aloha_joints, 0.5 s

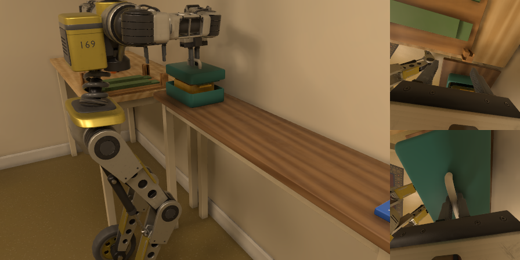R joints 87 -17 -85 61 84 -94 -15, 415 157 158, 1 0 -100, 100 4 1, 14. L joints 100 90 -102 123 -92 88 -56, 323 381 145, 1 0 -100, 100 3 1, 76. Torso joints 392. Base. Camera -268 -1185 471, 42 82 -39, 89 -46 -2
[1.743, 1.578, -1.785, 2.149, -1.600, 1.530, -0.971, 0.69, 1.511, -0.290, -1.479, 1.057, 1.461, -1.638, -0.265, 0.12, 0.392, 0.000, 0.000, 0.000]

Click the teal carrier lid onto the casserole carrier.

[1.743, 1.579, -1.785, 2.150, -1.601, 1.530, -0.971, 0.69, 1.469, -0.286, -1.502, 1.066, 1.439, -1.613, -0.260, 0.00, 0.392, 0.000, 0.000, 0.000]
